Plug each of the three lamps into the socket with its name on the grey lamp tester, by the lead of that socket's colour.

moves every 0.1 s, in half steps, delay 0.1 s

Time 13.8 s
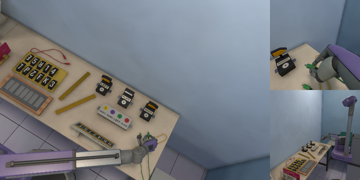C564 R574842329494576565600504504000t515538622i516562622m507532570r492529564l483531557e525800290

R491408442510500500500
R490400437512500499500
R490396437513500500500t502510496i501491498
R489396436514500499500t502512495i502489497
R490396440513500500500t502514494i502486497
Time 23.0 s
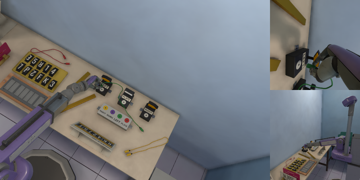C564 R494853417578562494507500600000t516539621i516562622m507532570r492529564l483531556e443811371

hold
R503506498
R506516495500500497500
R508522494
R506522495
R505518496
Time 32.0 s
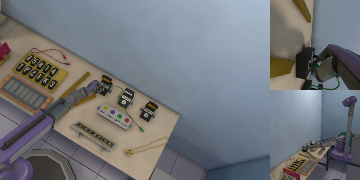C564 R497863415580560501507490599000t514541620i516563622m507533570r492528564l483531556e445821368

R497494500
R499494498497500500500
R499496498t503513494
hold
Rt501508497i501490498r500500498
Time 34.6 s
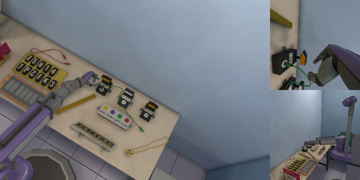C564 R489836416580561498507494600012t515526622i515570623m506536586r491531578l482532569e438798368

R518494494i500498500
R538488491500506503500t500503500
R563482487501510504500
R587478482499516506500i500498500
R602474476499518506500i500501500
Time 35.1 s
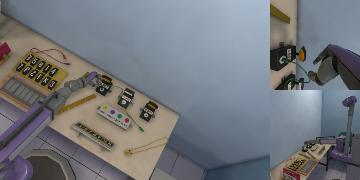C564 R496835415578562495511494599008t515529622i515568623m506536587r491531578l482532570e443796368

R606476465499518506500t501509497i501493499m500499498r500499498l501500499
R607480452501520504500t500501500i500501500m499500500r500500499l500501500
R604488439501520504500t500501500i500501500m499500500
R601492431499520506500t501509497i501492498m500499498r500499498l501500499
R596494425499520506500t502519492i503480495m501498496r500499496l501499496
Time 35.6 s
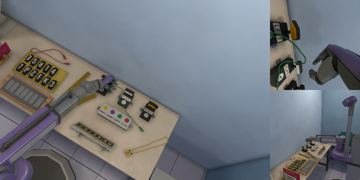C564 R521830405573566483527495596004t515532621i515566622m506536586r491531578l482532570e463791367

R595496423499520506500t503522490i504478493m501498496l502499496
R592500423501520504500t501513494i502486495m501498496r500499496l502499496
R589504423501520504500t499486505i498513503m500501503r500501503l500501504
R582516423501520504500t498485505r500501503
R573530425501520504500
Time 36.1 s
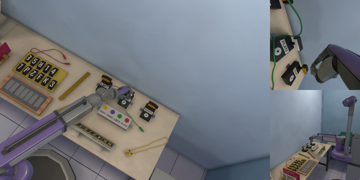C564 R544831386566569471542497590000t516542618i517555620m507535583r492530575l483531566e483790358

R561550424501520504500t499494501i499504500r500500501
R549568425502520506500
R542580426502520506500
R539584425502520506500
R536582428501520504500l500500501
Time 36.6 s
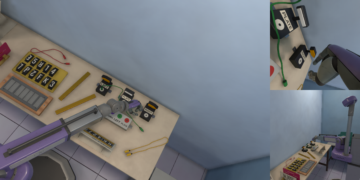C564 R559846366556573461558498581006t515530621i515566622m506536587r492531578l482532570e498803346

R532572436501518504500
R523558450501514504500
R516538465500510503500
R507522480
R504508492500502500500
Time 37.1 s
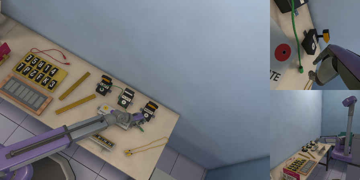C564 R565861353549575456568500574006t515529622i515566622m506536587r492531579l482532570e503813341

R500500497
hold
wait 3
R497498500
hold
hold
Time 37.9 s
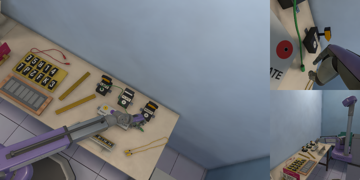C564 R566862352548575455568500573006t515529622i515566622m506536587r492531579l482532570e504814341

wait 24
R502498499505500506500
R503498498511498512500
R509496496518498521500
R511498494524498525500
R508514497521498522500
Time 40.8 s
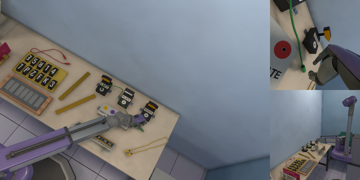C564 R566862352541583462568500574006t515529622i515566622m506536587r492531579l482532570e509810336

R503532498514498515500
R502540499506498508500
R502538499
R502528499
R499518498
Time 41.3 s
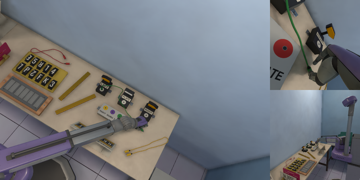C564 R567869352533589470567500575006t515529622i515566622m506536587r492531579l482532570e513815334

R499508498
hold
hold
hold
R495498496
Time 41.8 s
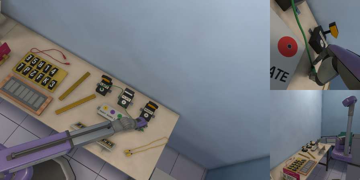C564 R567872352533589470567500575006t515529622i515566622m506536587r492531579l482532570e513817334

R494498495
hold
R498498497
hold
hold
hold
